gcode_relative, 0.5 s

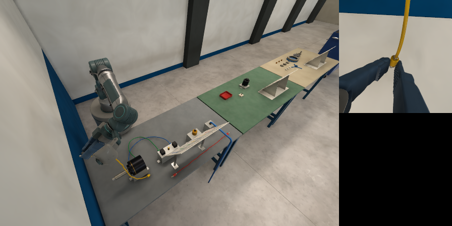R 674 -198 602, 2 -83 -56, 98 -9 16, 15. Base. Camera 1124 -64 1196, -59 36 -72, 51 86 2

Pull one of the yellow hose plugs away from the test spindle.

G91 G1 X-6.7 Y1.7 Z85.8 A-1.2 B-8.0 C-1.0 S0.0
